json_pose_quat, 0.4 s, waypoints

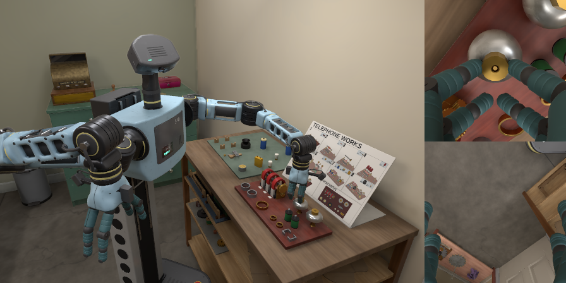R 250 -460 311, -1 1 -100, 0 100 1, 112, tips 19 -66 131, 19 66 131, -19 66 131, -19 -66 131. L 569 145 86, 0 0 -100, -7 -100 0, 20, tips 19 18 131, 19 -18 131, -19 -9 128, -19 10 128. Base. Camera 624 -822 735, -35 84 -41, 92 38 -1
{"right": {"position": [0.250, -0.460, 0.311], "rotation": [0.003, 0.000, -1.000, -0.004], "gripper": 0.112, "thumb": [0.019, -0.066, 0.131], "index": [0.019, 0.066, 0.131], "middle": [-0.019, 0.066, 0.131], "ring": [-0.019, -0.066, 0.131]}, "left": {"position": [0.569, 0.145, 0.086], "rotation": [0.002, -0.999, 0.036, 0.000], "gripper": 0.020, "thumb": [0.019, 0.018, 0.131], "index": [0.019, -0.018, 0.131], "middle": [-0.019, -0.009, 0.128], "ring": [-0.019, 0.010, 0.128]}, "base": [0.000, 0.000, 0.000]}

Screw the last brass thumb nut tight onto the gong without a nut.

{"right": {"rotation": [0.002, 0.000, -1.000, -0.003]}, "left": {"position": [0.579, 0.160, 0.085], "rotation": [0.002, -0.846, 0.534, 0.002], "gripper": 0.004, "thumb": [0.019, 0.011, 0.129], "index": [0.019, -0.008, 0.128], "middle": [-0.019, -0.009, 0.129], "ring": [-0.019, 0.009, 0.128]}}
